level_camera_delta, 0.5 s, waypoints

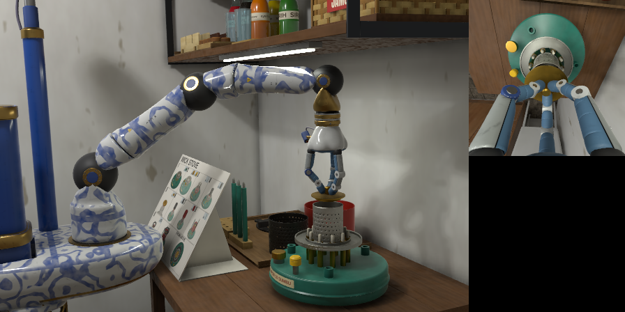R 213 259 1228, 0 100 0, 100 0 -7, 9, tips 0 -12 146, 9 5 146, -13 8 146. Base. Camera 500, 0 14 99, 100 3 0

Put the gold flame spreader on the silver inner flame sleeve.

R499511503501500501491t500513493i486493491m517489489 B500500500
